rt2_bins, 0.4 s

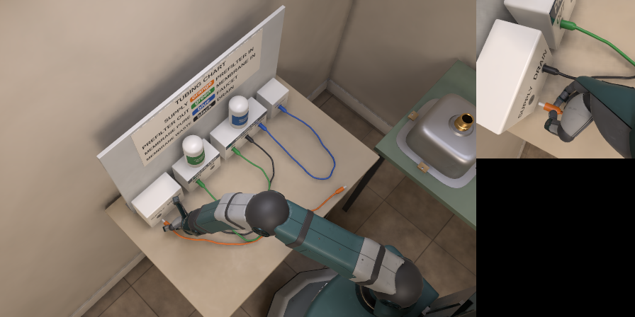R 612 317 819, 40 73 -56, 8 -64 -77, 3, tips 19 33 106, 18 57 108, 7 45 62. Camera 147 403 2287, 32 -26 -91, -62 -79 1

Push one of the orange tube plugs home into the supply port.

0 141 129 129 129 129 124 255 128 128 128 128 128 128 128 128 128
